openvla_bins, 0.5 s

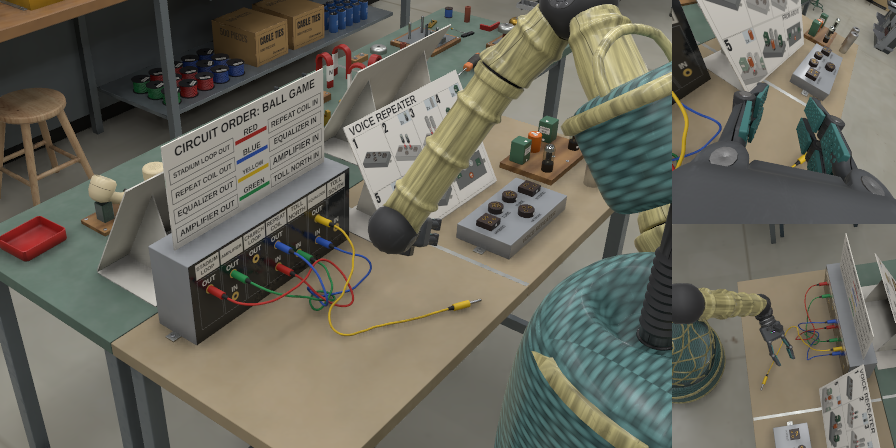R 167 9 1749, 30 0 96, 94 18 -29, 50. Camera 1139, 0 -84 -55

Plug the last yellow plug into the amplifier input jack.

161 145 114 123 187 172 113
